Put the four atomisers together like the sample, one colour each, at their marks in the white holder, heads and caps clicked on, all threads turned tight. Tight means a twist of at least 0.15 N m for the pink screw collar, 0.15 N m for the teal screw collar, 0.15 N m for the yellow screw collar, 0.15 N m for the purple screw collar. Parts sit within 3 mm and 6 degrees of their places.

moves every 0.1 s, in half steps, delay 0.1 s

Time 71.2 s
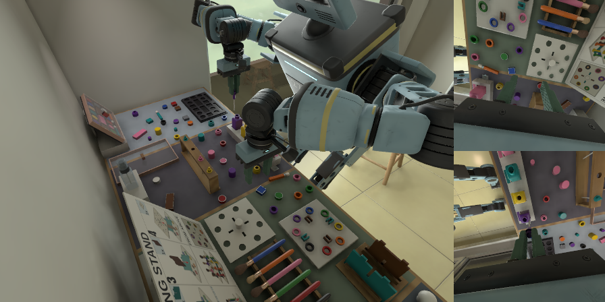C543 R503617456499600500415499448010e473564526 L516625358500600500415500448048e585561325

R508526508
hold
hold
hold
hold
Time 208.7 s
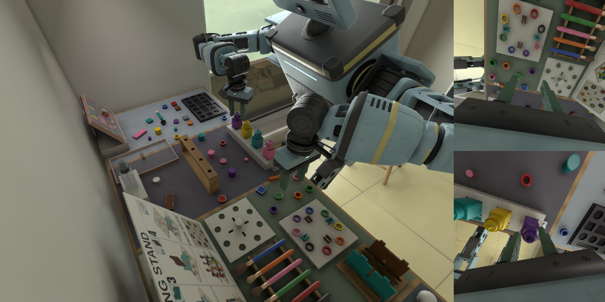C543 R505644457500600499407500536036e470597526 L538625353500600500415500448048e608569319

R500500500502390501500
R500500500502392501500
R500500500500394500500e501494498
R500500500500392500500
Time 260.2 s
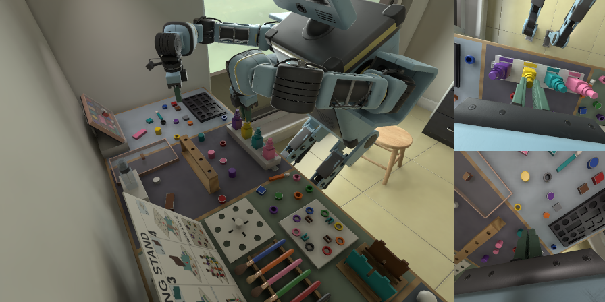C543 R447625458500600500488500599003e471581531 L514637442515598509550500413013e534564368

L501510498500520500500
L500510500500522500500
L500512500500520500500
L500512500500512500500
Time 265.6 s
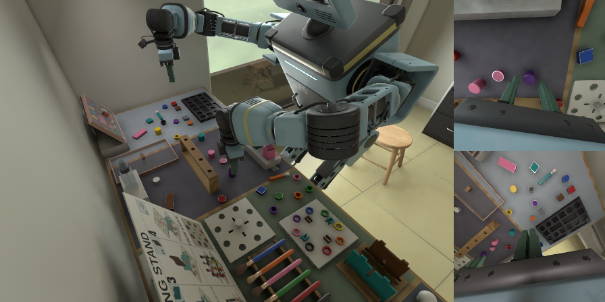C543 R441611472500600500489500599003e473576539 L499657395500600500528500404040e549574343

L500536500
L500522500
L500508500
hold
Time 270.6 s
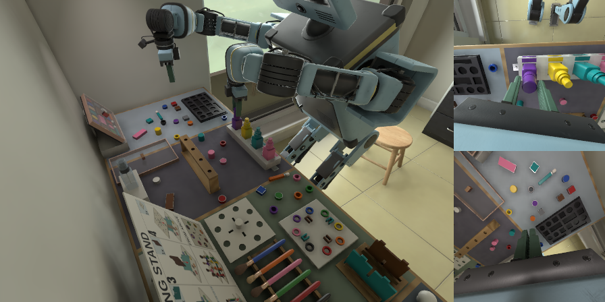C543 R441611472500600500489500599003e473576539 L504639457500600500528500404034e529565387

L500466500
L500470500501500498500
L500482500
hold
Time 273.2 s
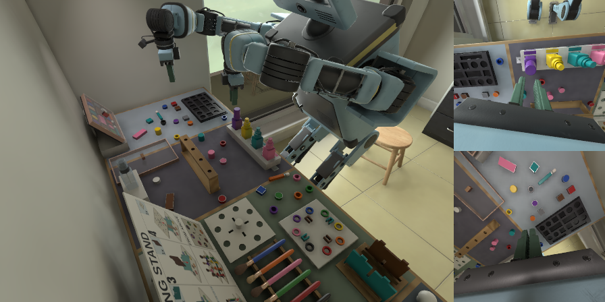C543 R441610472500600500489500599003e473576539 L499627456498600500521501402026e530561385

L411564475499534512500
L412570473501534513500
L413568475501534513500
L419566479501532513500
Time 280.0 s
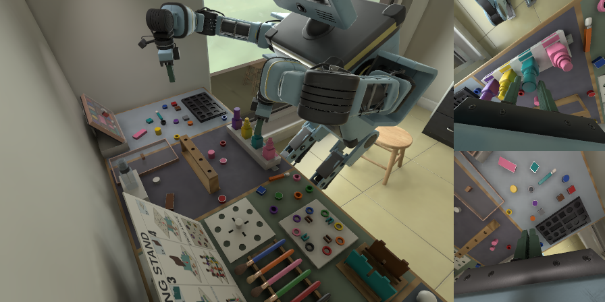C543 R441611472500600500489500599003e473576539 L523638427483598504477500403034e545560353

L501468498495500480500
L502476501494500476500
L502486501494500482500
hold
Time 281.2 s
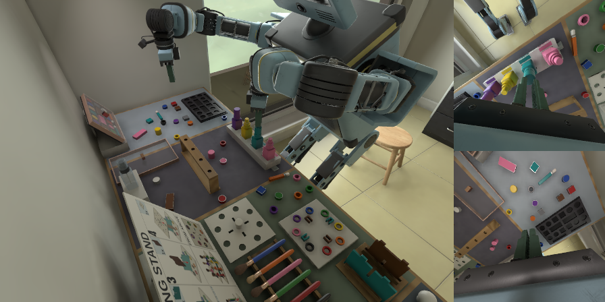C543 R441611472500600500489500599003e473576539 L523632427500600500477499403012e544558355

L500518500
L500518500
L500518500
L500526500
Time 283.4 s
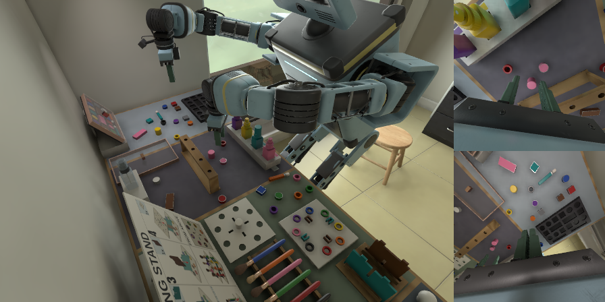C543 R441611472500600500489500599003e473576539 L485647421501600501477501403040e534574364

L476534498499500502500
L492516500
hold
hold
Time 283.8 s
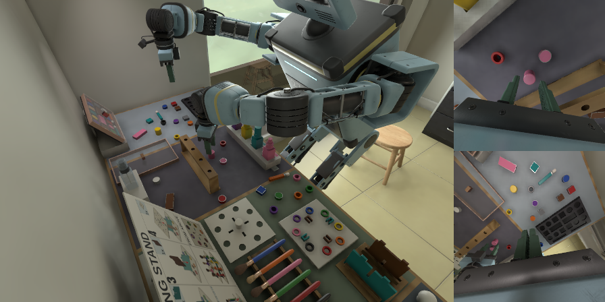C543 R441610472500600500489500599003e473576539 L478655420501600500477500403040e531580368

hold
hold
L500516500
L498532499
L500540500
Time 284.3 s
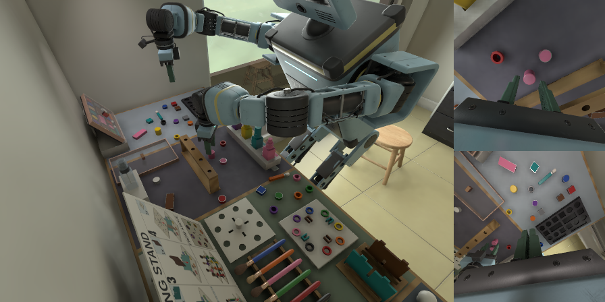C543 R441610472500600500489500599003e473576539 L478656420500600500477500403040e531581368

L500534500
L500520500
L500508500
hold
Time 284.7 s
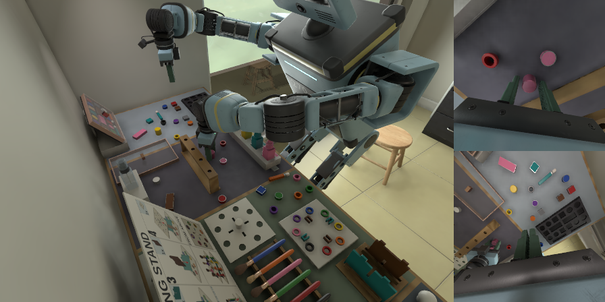C543 R441611472500600500489500599003e473576539 L478663420500600500476500403040e531585369

hold
L500500500500500500481
hold
hold
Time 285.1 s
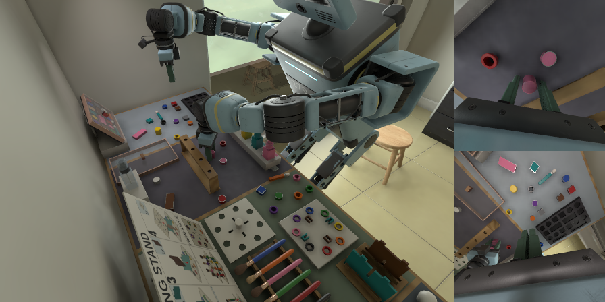C543 R441611472500600500489500599003e473576539 L478663420500600500477500403031e531585369

hold
hold
L500500500500500500492
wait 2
L504482499
L515464498
L545448493
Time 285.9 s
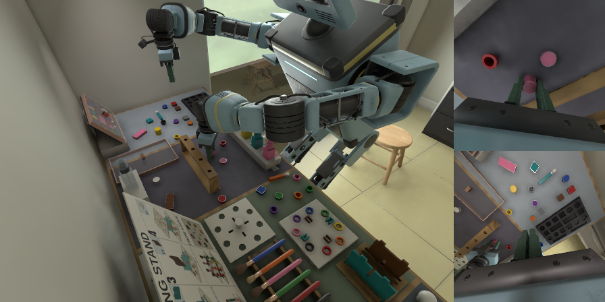C543 R441611472500600500489500599003e473576539 L479661419500600500477500403026e532582367

L577438489
L597428486
L605428486
L607428487e553438448
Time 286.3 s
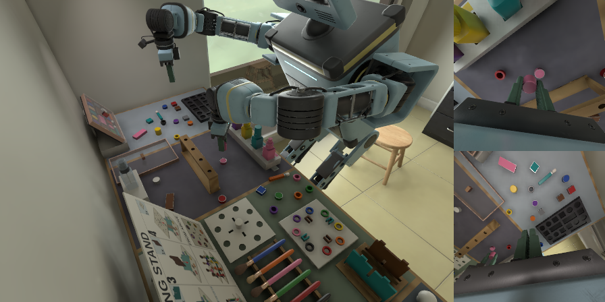C543 R441611472500600500489500599003e473576539 L493649417499600500477500403026e538573358

L607428485e555438456
L607428485
L605432486
L592450487
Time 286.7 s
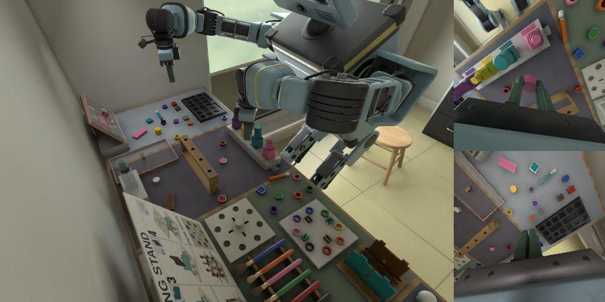C543 R441611472500600500489500599003e473576539 L516633414499600500476500403026e550561347

L575474489
L545506493
L519530499
L504526501
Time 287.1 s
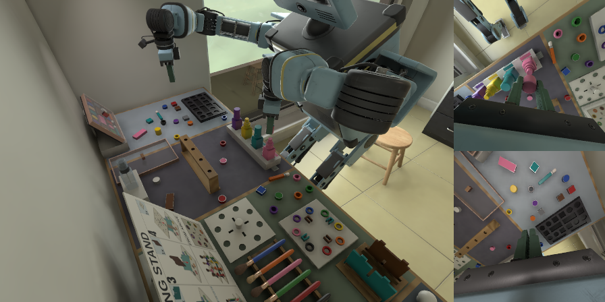C543 R441610472500600500489500599003e473576539 L532628411500600500477500403026e558557341

hold
L500500500
hold
hold
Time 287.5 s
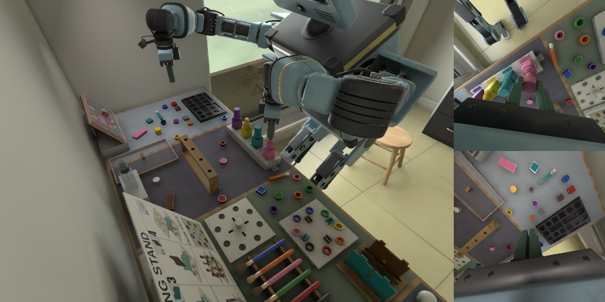C543 R441610472500600500489500599003e473576539 L533631412500600500477500403026e557558341

L500508500
L502514499
L502518501e495504505
L500520500e495504503
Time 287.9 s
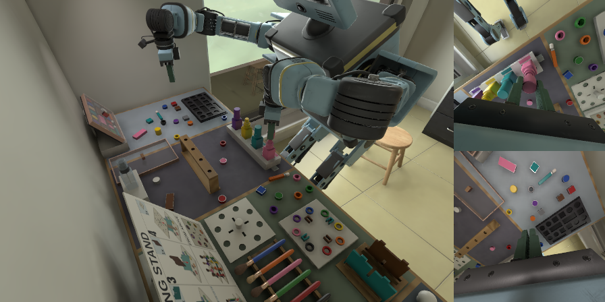C543 R441611472500600500489500599003e473576539 L533633411500600500477500403026e557559341

L500520500
L500518500
L500516500
L500514500
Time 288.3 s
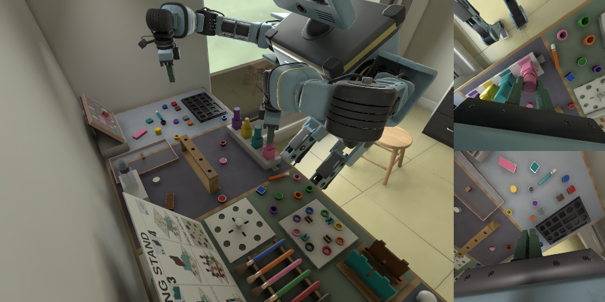C543 R441610472500600500489500599003e473576539 L533637411500600500476500403026e556561341

L500512500
L500510500
L500508500
L500504500500500500510
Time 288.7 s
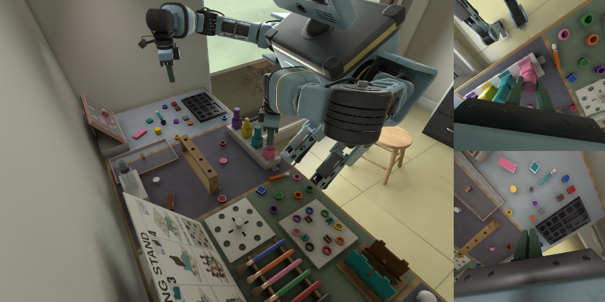C543 R441610472500600500489500599003e473576539 L533639411500600500477500403026e555562341

L500504500500500500508
L500498500
L500484500
L500472500
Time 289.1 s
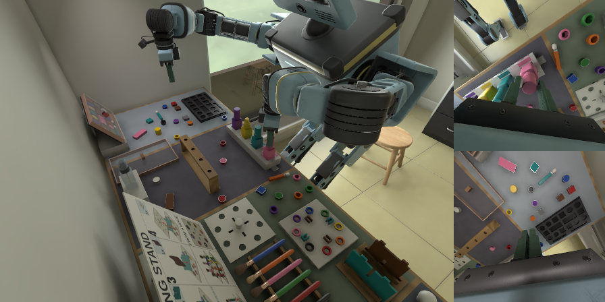C543 R441611472500600500489500599003e473576539 L533639412500600500476500403034e555563341

L500466500
L500466500
L500480500
L500494500
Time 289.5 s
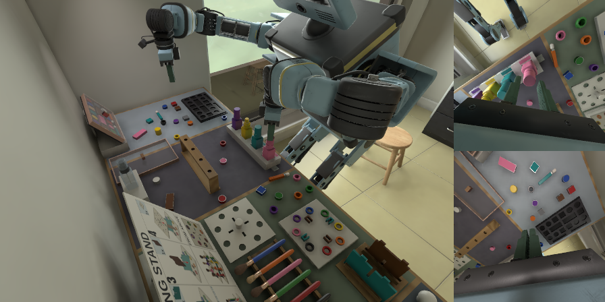C543 R441611472500600500489500599003e473576539 L533632411500600500477500403034e557559341

hold
L500500500500500500478
hold
hold
hold
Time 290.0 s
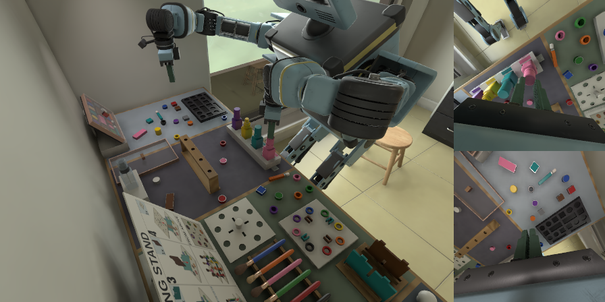C543 R441611472500600500489500599003e473576539 L533632411500600500477500403012e557559341

L500502500
L500508500
L500516500
L500520500e495502503
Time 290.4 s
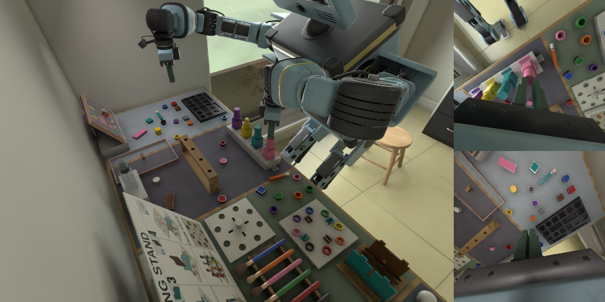C543 R441611472500600500489500599003e473576539 L533634411500600500477500403012e557560341

L500520500e495502503
L502524501
L502532499
L502534499
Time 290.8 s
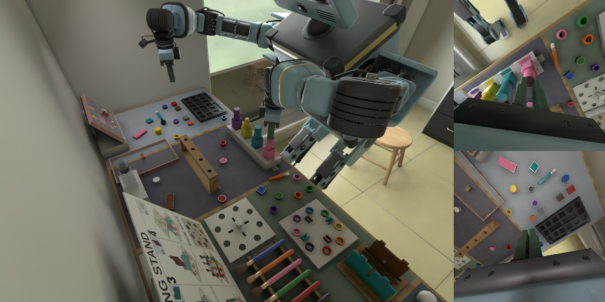C543 R441610472500600500489500599003e473576539 L533635412499600500477500403012e556559341

hold
hold
R486520492500502500536 L502514499
R471542484 L501492498
R452572471501504498500 L499458487
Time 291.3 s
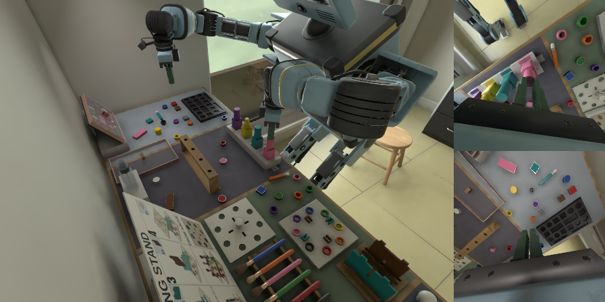C543 R438615470500600500489500599019e472578537 L533634411500600500477500403012e557559341

R439592463500508500500 L499428473
R434606460500508500500 L500444438
R433608462499508502500e490538435 L500478405e584508448
R441610464499508502500e492538436 L499500386
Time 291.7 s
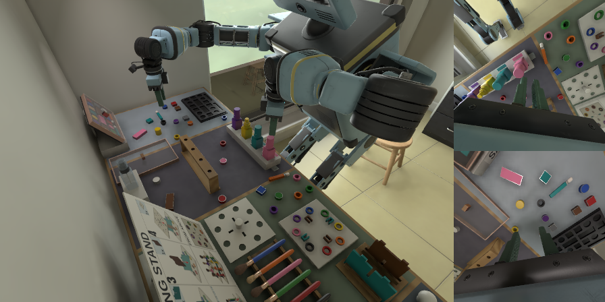C543 R424637462501600500495500600039e469586525 L533624399500600500477500403012e570557333

R452604471 L500504380
R471586484499502502500 L500508382498500499500
R487562493499502502500 L500508388
R496534499 L500506413
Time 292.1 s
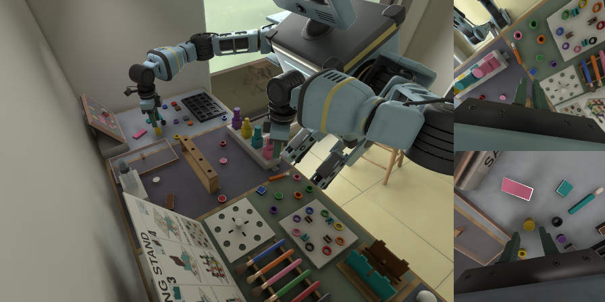C543 R418654458501600500497500600039e469593516 L532625376500600500476500403012e585563324

L500504444
L499502473
hold
hold
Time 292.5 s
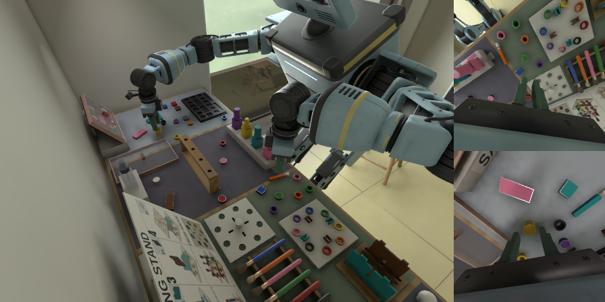C543 R417656458500600500498500600039e469595515 L532625366500600500476500403012e594568321

hold
R499516502
R498532501
R499540502
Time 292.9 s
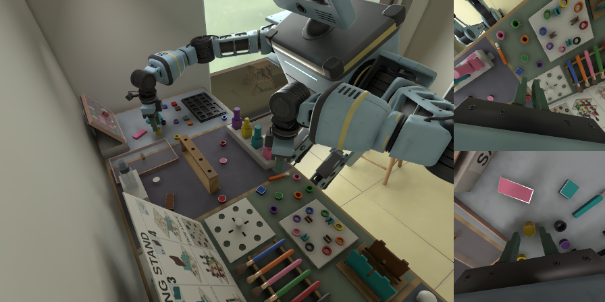C543 R417659459500600500498500600039e469596515 L532625366500600500476500403012e594568321

R500536500
R500520500
hold
R500500500
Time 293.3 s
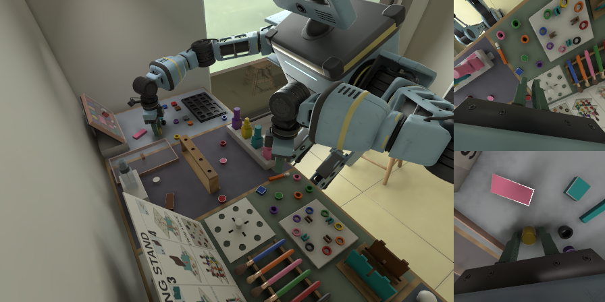C543 R417665458500600500498500600039e470599514 L532625366500600500476500403012e594568321

R500500500500500500481
hold
hold
hold
hold
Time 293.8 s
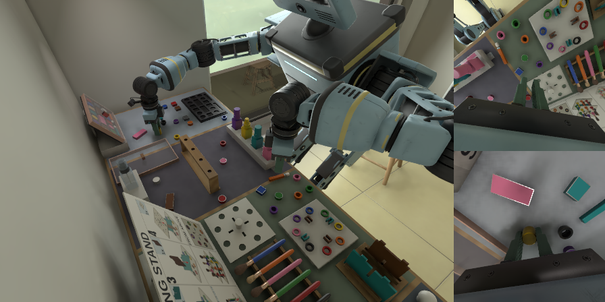C543 R417665458500600500498500600026e470599514 L532625366500600500476500403012e594568321

R500500500500500500492
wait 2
R502486501
R513472499
R545464493e498480532
R580462488e499476545
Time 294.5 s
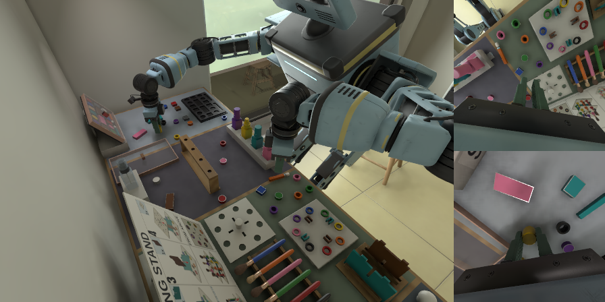C543 R419661458500600500498500600026e469598516 L532625366500600500476500403012e594568321

R599458485
R610460483
R614460482502500499500
R614458482
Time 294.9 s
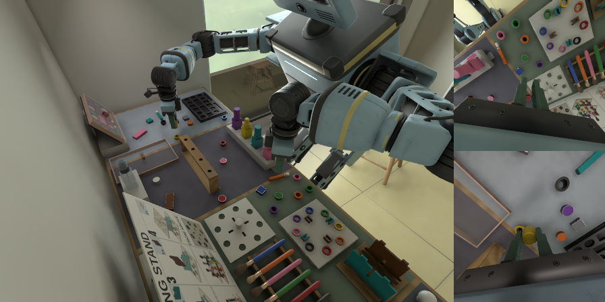C543 R441652454499600500498500600026e470594526 L532625366500600500476500403012e594567321

R616458483e500480508
R614460482e499482498
R615460480e497482489
R615460480e495482478 Le499492502
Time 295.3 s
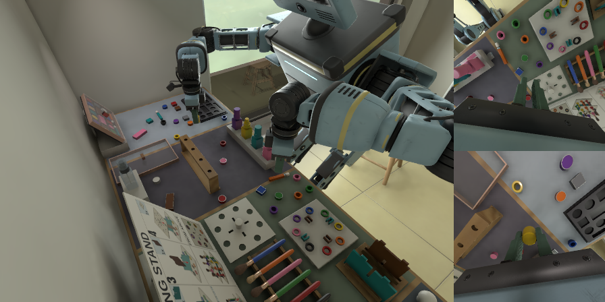C543 R466643450499600500498500600026e470590528 L532625366500600500476500403012e594567321

R616460483e496482468
R617458481e496478460
R615460480
R613460480
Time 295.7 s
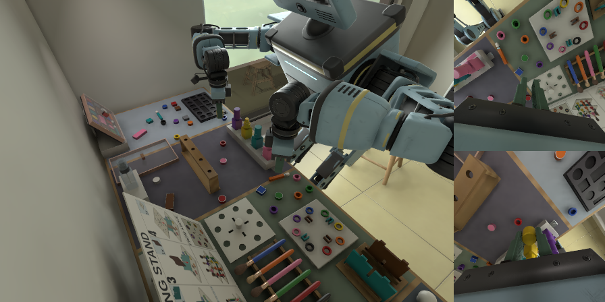C543 R491634446500600500498500600026e469586522 L532625366500600500476500403012e594566321

R605470484
R591480484
R560502491
R528520495
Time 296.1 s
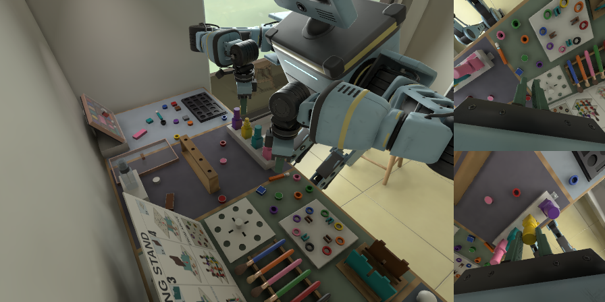C543 R512629443500600500498500600026e469582508 L532625366500600500476500403012e594566321

R509520498
hold
hold
hold
hold
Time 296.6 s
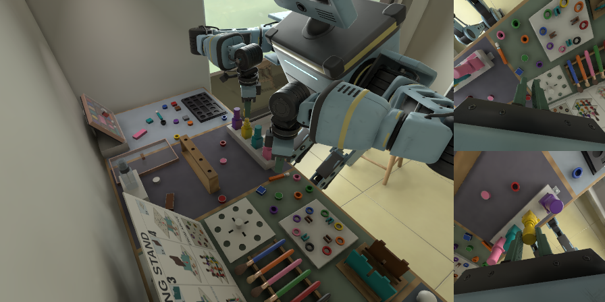C543 R514631442500600500498500600026e469583505 L532625366500600500476500403012e594566321

R498510501
R499520502
R500524500
R501522498
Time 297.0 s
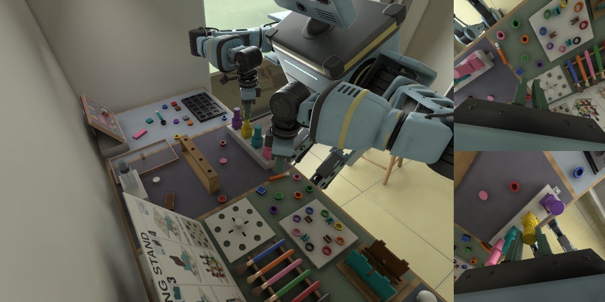C543 R514634443500600500498500600026e469585505 L532625366500600500476500403012e594566321

R500520500
R500518500e500504500
R500516500
R500514500
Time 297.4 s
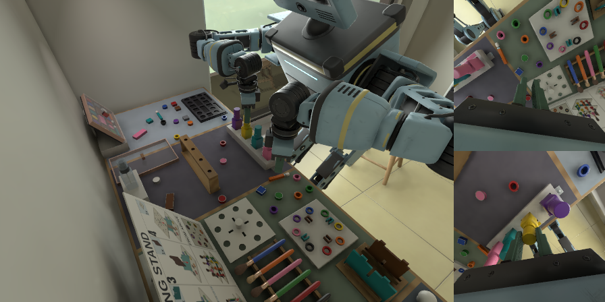C543 R514639442500600500498500600026e469587505 L532625366500600500476500403012e594566321

R500512500
R500510500
R500508500
R498508499500500500510
